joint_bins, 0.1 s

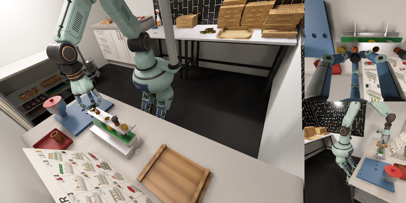R joints -13 17 102 -2 53 -49, 454 105 1006, 0 0 -100, 45 89 0, 22, tips 0 -19 146, 16 9 146, -17 10 146. Torso joints 270. Base. Camera 616 687 1397, -52 -56 -65, -62 77 -17

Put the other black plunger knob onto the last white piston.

128 129 129 128 127 128 12 128 128 128 128 128 128 128 128 128 128 128 128 128
